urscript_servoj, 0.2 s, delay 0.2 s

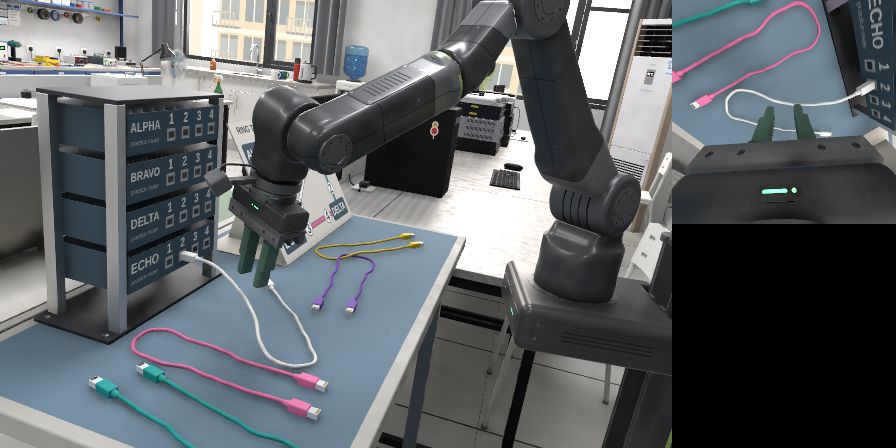R joints -44 52 63 -13 62 -6, 591 367 109, 18 -10 -98, 81 -54 21, 27. Torso joints 480. Camera 374 1061 414, 15 -94 -29, -98 -18 11
servoj([-0.7723, 0.9115, 1.0972, -0.2276, 1.0775, -0.1118])
rq_move(191)
set_torso([0.480])

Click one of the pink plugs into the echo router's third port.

servoj([-0.7822, 0.9511, 0.9883, -0.0152, 1.2412, -0.7433])
